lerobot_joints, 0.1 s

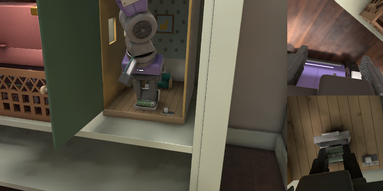R joints 63 90 5 43 16 11 -60, 388 -605 58, 38 -18 -91, -42 -91 0, 28. L joints -34 78 -16 90 -4 22 33, 426 -53 231, 0 0 -100, 0 -100 0, 94. Torso joints 37. Camera -323 -456 338, 91 -18 -36, -19 -98 1
{"right_j1.pos": 63.2, "right_j2.pos": 89.9, "right_j3.pos": 5.4, "right_j4.pos": 43.1, "right_j5.pos": 16.5, "right_j6.pos": 10.5, "right_j7.pos": -59.5, "right_grip.pos": 30, "left_j1.pos": -33.9, "left_j2.pos": 78.4, "left_j3.pos": -16.4, "left_j4.pos": 90.1, "left_j5.pos": -3.7, "left_j6.pos": 22.0, "left_j7.pos": 32.7, "left_grip.pos": 100, "t1.pos": 36.8}

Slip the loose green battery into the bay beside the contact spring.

{"right_j1.pos": 63.2, "right_j2.pos": 91.5, "right_j3.pos": 5.3, "right_j4.pos": 41.1, "right_j5.pos": 16.4, "right_j6.pos": 11.1, "right_j7.pos": -59.4, "right_grip.pos": 30, "left_j1.pos": -33.9, "left_j2.pos": 78.5, "left_j3.pos": -16.4, "left_j4.pos": 90.0, "left_j5.pos": -3.7, "left_j6.pos": 22.1, "left_j7.pos": 32.7, "left_grip.pos": 100, "t1.pos": 36.8}
